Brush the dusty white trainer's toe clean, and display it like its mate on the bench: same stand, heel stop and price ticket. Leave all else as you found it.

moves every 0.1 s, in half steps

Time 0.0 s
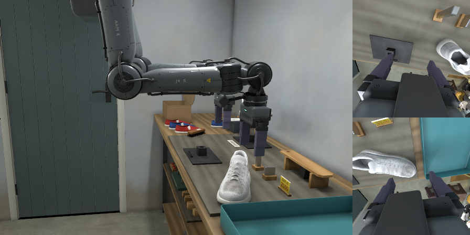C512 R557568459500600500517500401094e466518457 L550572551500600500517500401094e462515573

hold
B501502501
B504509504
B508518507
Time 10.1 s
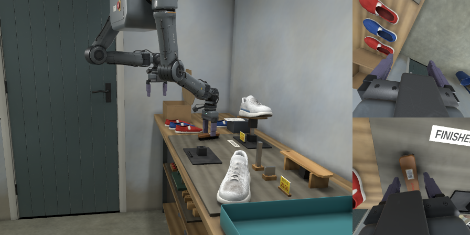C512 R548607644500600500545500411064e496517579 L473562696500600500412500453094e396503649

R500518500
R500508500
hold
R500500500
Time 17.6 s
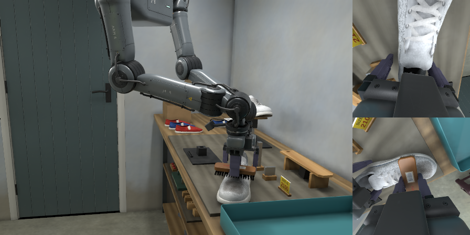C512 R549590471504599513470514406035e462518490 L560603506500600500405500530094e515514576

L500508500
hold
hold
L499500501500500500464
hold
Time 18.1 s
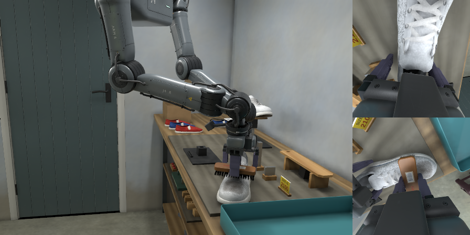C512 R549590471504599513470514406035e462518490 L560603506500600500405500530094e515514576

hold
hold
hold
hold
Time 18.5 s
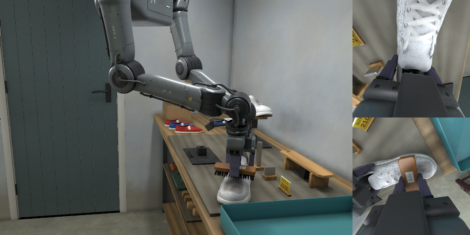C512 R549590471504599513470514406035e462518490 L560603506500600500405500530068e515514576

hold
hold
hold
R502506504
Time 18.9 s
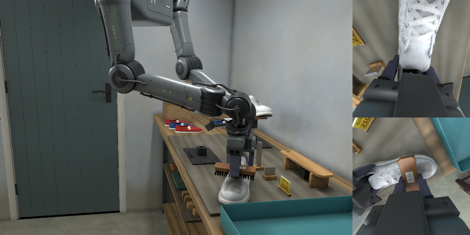C512 R549590471504599513470514406035e462518490 L560603506500600500405500530064e515514576

R503514508501498501500 L501502499
R503514505
R501510501
R500512500
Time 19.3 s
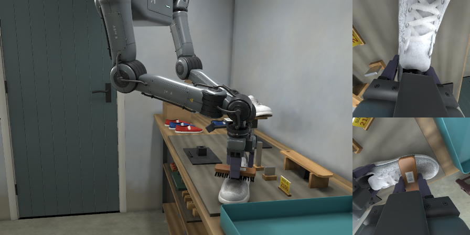C512 R549592472503599514471515405035e463517490 L560603506500600500405500530064e515514576

hold
hold
R478500510
R457492518
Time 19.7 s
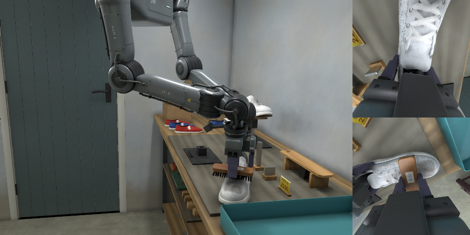C512 R546592474504599514471514405035e461518491 L561604506500600500405500531064e515514577

R464498511
R488510495
R493522469
R481532446
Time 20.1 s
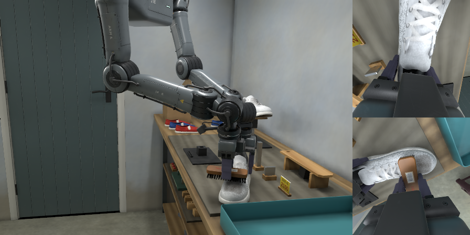C512 R542594470504599514471515405035e457518493 L561604506500600500405500530064e515514576

R477532436
R480524439
R478518440
R479514446
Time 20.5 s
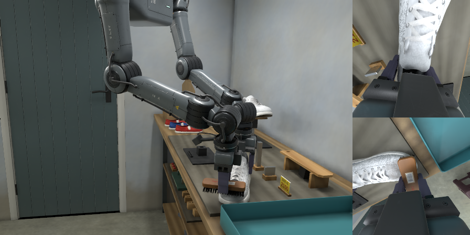C512 R538598457504599514471514406035e458518490 L561604506500600500405500530064e515514576

R488496471
R500478503
R514470545
R523472574
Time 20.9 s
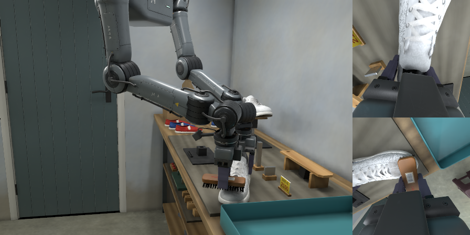C512 R539594461504599513471514405035e458518490 L560604506500600500405500530064e515514576

R526476588
R524484581
R517498547
R505512507
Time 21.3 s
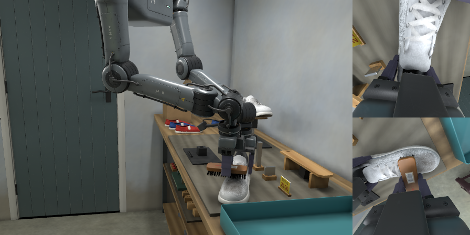C512 R543592475503599513471514405035e456518492 L560604506500600500405500530064e515514576

R491524471
R483530447
R478530438500500500500
R480522439
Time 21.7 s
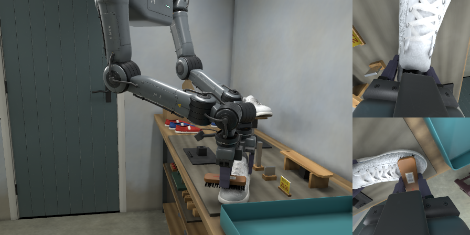C512 R540597463504599514471515406035e458518491 L560604506500600500405500530064e515514576

R480516439
R480512444
R488496471
R500476506
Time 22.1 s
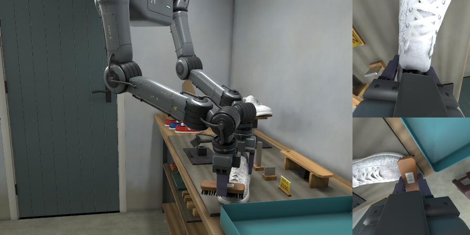C512 R537597455504599514471514406035e459518489 L560604506500600500405500530064e515514576

R514470545
R523474574
R528476586
R524482581
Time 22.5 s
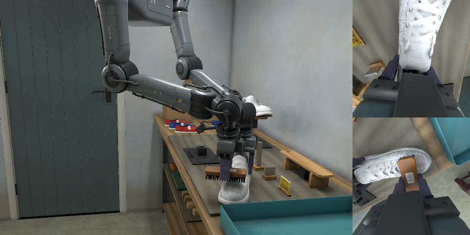C512 R542591471504599513471514405035e456518492 L560604506500600500405500530064e515514576

R517498547
R503514508
R493524469
R484528446
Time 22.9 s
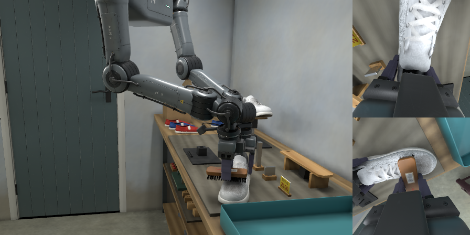C512 R542594470504599514471515406035e457518492 L561604506500600500405500530064e515514576

R477530436
R477522439
R480514439
R481510446
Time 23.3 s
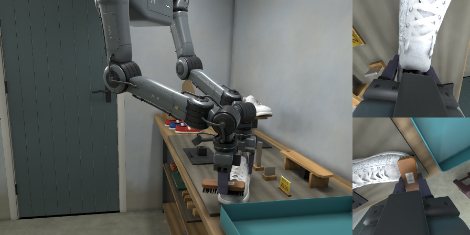C512 R538598457504599514471515406035e458518490 L561604506500600500405500530064e515514576

R491494471
R502476504
R514470545
R523474574
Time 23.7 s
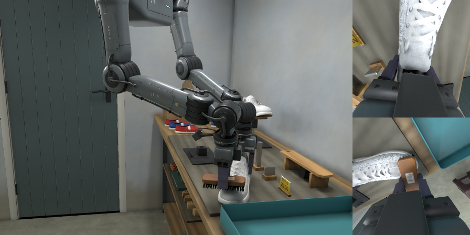C512 R539594461504599514471514405035e457518491 L560604506500600500405500530064e515514576

R528476586
R524482581
R516498549
R503514508
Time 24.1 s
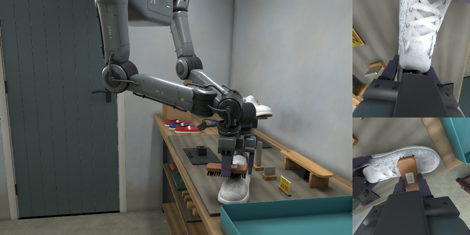C512 R543592475504599513471514405035e456518492 L560604506500600500405500530064e515514576

R493524469
R484528446
R478528438
R480522439
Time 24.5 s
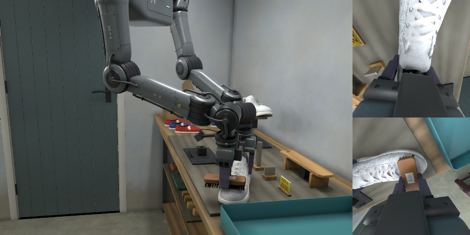C512 R540597463504599514471515406035e457518491 L560604506500600500405500530064e515514576

R480514439
R480512444
R488498465
R494482486
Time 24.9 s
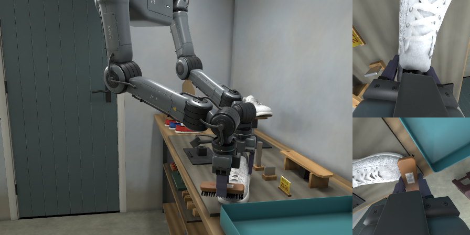C512 R537598454504599514471514406035e459518489 L560604506500600500405500530064e515514576

R487466499497500500500
R473460503496500502500
R462462506495500503500
R458468508492500503500
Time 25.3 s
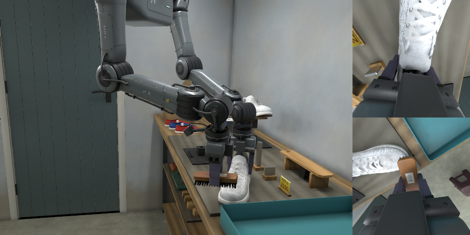C512 R530589455503599510470510405035e452518491 L560604506500600500405500530064e515514576

R464478508493500502500
R475486504496500502500
R490492502
hold
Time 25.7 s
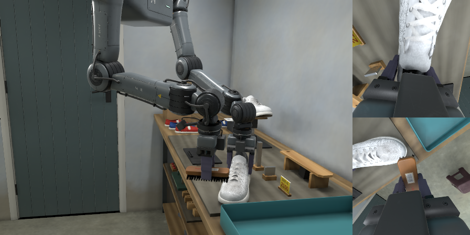C512 R525587456502600507470507405035e445518492 L560604506500600500405500530064e515514576

R500500500
hold
R504500501
R523504510501500501500
R545508522506502503500
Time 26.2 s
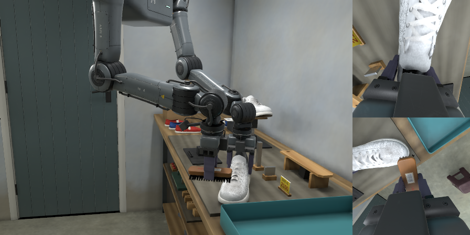C512 R529588457501600508470508405035e446518491 L560604506500600500405500530064e515514576

R564510533507502504500
R572512540509502505500
R566510535509502505500
R554508532507502504500
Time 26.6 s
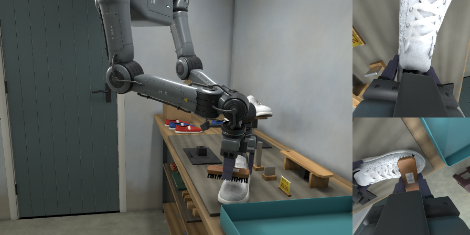C512 R543590465498599515468513406035e460518489 L561604506500600500405500531064e515514576

R539504543
R526504552501500499500
R510510533
R499518504
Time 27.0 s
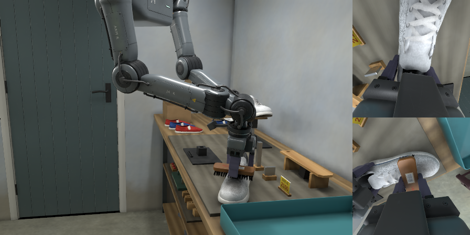C512 R548592473498599516468514406035e465517490 L560604506500600500405500530064e515514576

R490524469
R480530447
R470532441
R467522447
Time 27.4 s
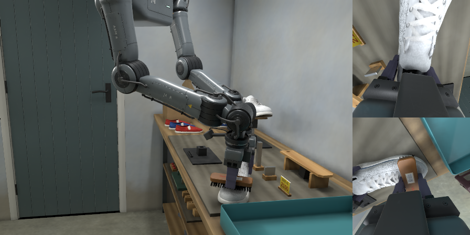C512 R544597463498599516468515406035e465518487 L561604506500600500405500531064e515514576

R466516448
R469514451
R481496473
R500476503
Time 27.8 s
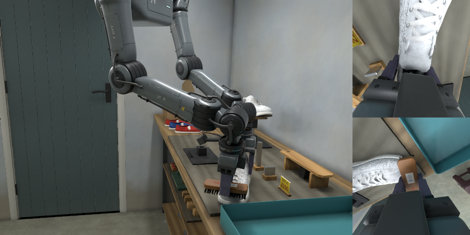C512 R539597455498599516468514406035e463518486 L560604506500600500405500530064e515514576

R523468540
R539472564
R540478578
R533484575
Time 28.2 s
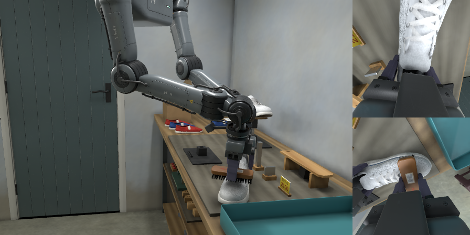C512 R547591470498599515468514406035e464518489 L560604506500600500405500530064e515514576

R517498544
R503514505
R490524469
R480530447
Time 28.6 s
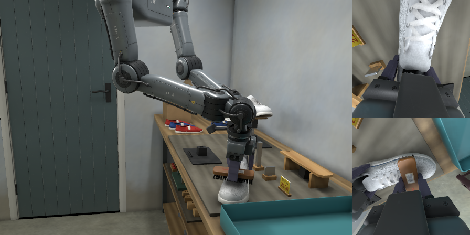C512 R547594469498599516468514406035e465517489 L561604506500600500405500530064e515514576

R473530441
R470520446
R467516449
R468512452
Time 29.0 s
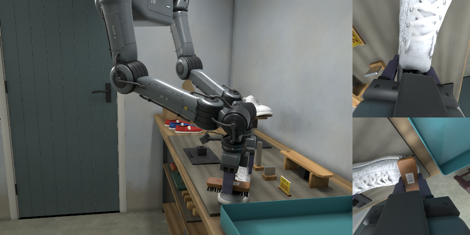C512 R541598457498599516468515406035e464518487 L561604506500600500405500530064e515514576

R480494474
R502476504
R526470540
R541472566
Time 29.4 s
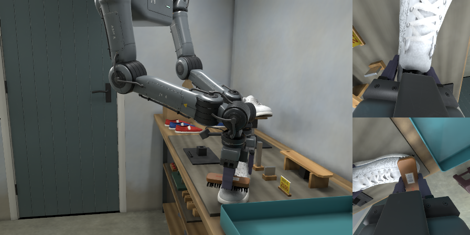C512 R542594461498599516468514406035e463518487 L560604506500600500405500530064e515514576

R541476577
R533482575
R517498544
R503514508
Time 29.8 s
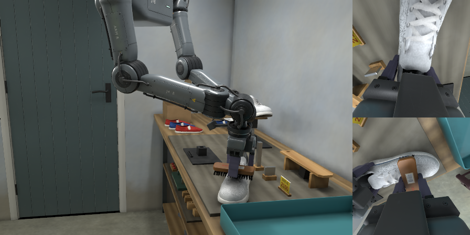C512 R548592473498599515468514406035e464518489 L560604506500600500405500530064e515514576

R490526469
R481530446
R473530441
R469520448
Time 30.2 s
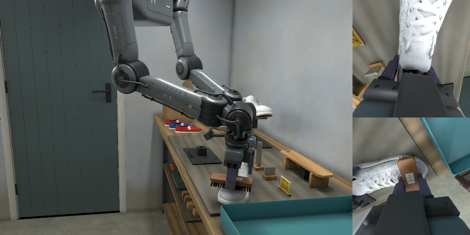C512 R544597463498599516468515406035e465518487 L560604506500600500405500530064e515514576

R466514448
R467512449
R475498467499500499500
R483478483497500497500
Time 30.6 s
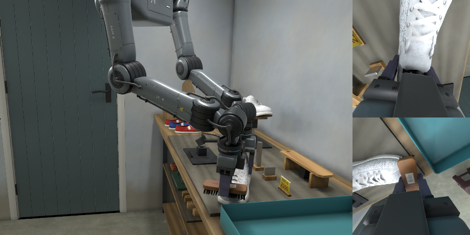C512 R538598454499599515468514406035e463518486 L560604506500600500405500530064e515514576

R482462478493500496500
R478454464488500495500
R479462463490500496500
R486474471493500499500
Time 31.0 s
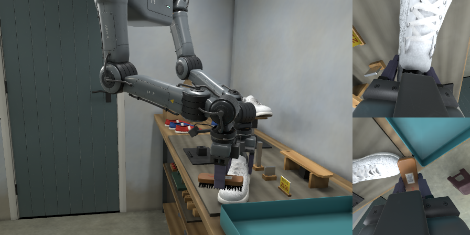C512 R534589447502600508468509406035e456518487 L560604506500600500405500530064e515514576

R493488483496500499500
hold
R500500500
hold
R500498500 L500500500500500500530
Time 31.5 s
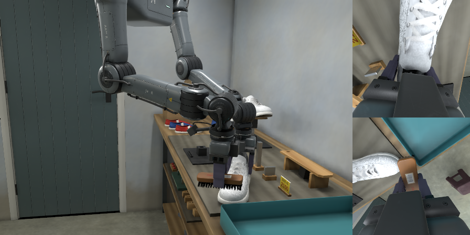C512 R533588446502600507468507405035e455518487 L560604506500600500405500530064e515514576

R500490500 L500498500
R500480500
R501466501 L500496500
R500458506499498501500 L499496501
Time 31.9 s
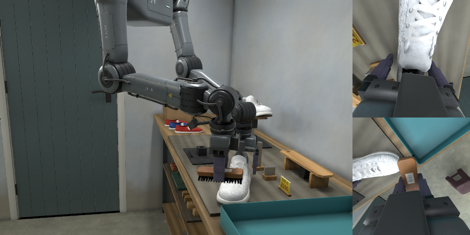C512 R533582446502600507468507405035e454518488 L560603506500600500405500530094e515514576

R501466520499496501500 L500486500
R502482537500494500500 L500470500
R503494556500492500500 L499444504
R505498572499490501500 L496422513500496500500
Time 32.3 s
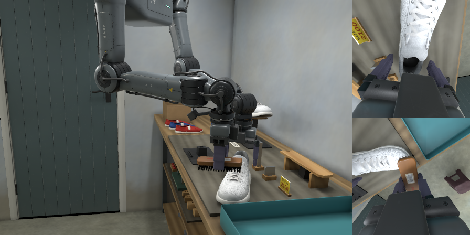C512 R534579456501600506474506404035e451518489 L560593507500600500405500530094e513515579

R506500578499488501500 L490420532500490500500
R504500579499488499500 L486432555501482501500
R505500582499488499500 L478452582501474501500
R503500581499488501500 L473470599500468500500
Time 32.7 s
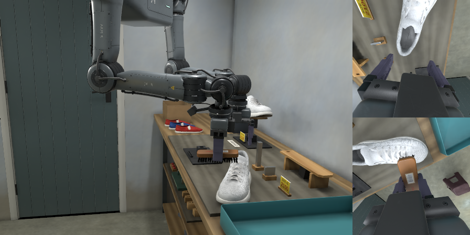C512 R535579474501600504483504402035e446518488 L556580521500600500401500514094e502518590

R506500580499488501500 L471482608500464500500
R507500579500488500500 L471484611501462501500
R506500578500488500500 L471484611501464501500
R504500579497488500500 L471484611500464500500
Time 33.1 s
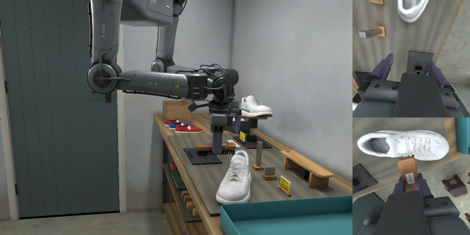C512 R536579492500600503492503400035e446518485 L550576545500600499401500486094e486518606

R504500579497488500500 L469484609501464499500
R506500580500488500500 L471482608503464500500
R506500580500488500500 L474482608501464501500e420468530
R506502580499488499500 L472484606500464500500e416466510
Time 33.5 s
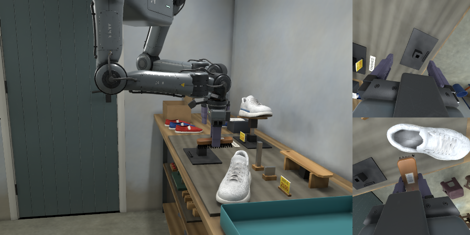C512 R537579510500600501502501400035e450518482 L544572570500600500409500459094e468511615

R504512573499488499500 L474486598500468500500e420468490
R504520565500490500500 L478486588500472500500e432472474
R504518547500494500500 L485490562501478499500e455478473
R503512527500496500500 L489496536503488500500e476488482
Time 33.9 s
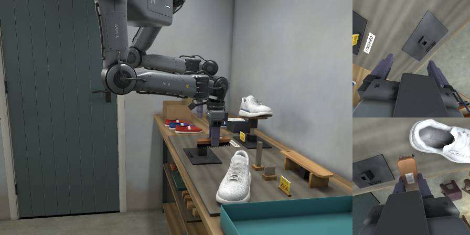C512 R538583522500600500508500400035e456519483 L539569587500600500419500442094e452505609

R503506511 L497498516501494501500e493496493
Le501500501
hold
L499502499
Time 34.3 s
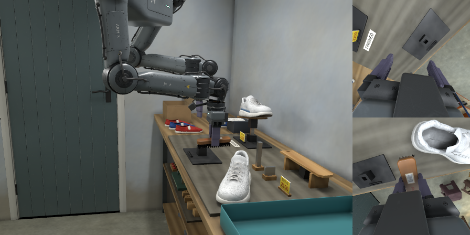C512 R538583523500600500509500400035e457518483 L539569588500600500420500440094e451504608

B500501501
L500500500 B500506507
B499516517
B499527530
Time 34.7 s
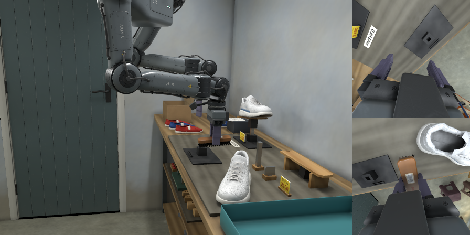C512 R540583530500600500512500401035e460518486 L538569594500600500422500438094e451504611

B498538542
B497547552
B496554560
B495559565
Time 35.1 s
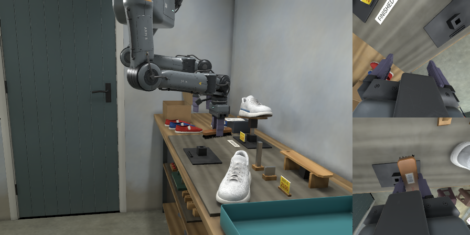C512 R547583564500600500529500404035e474518505 L534569628500600500433500425094e445504627

R499500501 B494562569
B494563571
B494563570
B495561567
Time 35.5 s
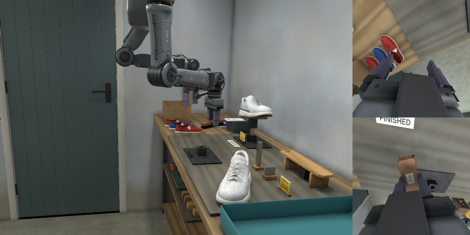C512 R547583609500600500549500413035e488518536 L521569668500600500451500413094e434504648

B495556562
B496549555
B497540546
B498531535
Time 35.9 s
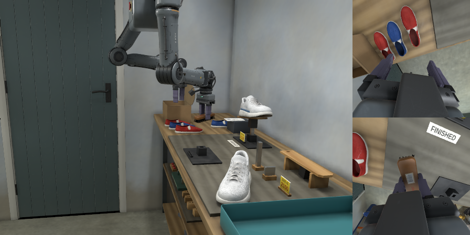C512 R540583642500600500562500422035e494518561 L505569696500600500466500406094e422504663

B499521523
B500510511
hold
hold
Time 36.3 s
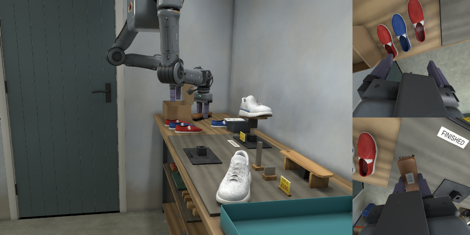C512 R538583647500600500565500424035e495518568 L501569700500600500469500405094e418504666

hold
hold
hold
hold
R496508507500498500500
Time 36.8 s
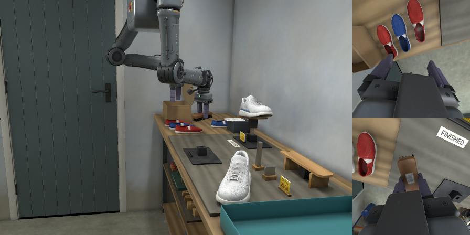C512 R538583647500600500565500424035e495518568 L501569700500600500469500405094e418504667

R491518516500496500500
R483534531500494500500
R478554542500492500500
R476578548500490500500
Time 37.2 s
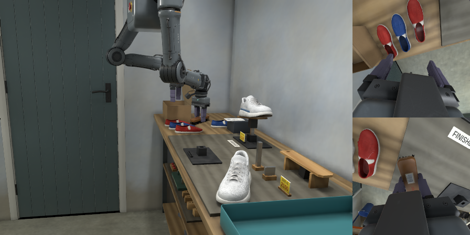C512 R535591653500600500568500427035e498518573 L501569700500600500469500405094e418504667

R478592542500490500500
R485580529501494499500
R491560516
R497534506501498501500
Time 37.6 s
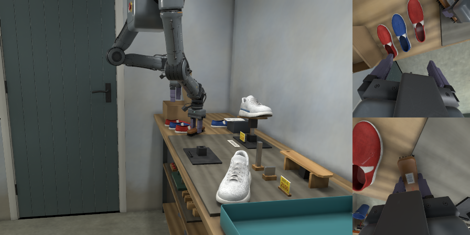C512 R531609660500600500571500430035e502516583 L501569700500600500469500405094e418504667

R499514501
R500506500501500499500
hold
hold
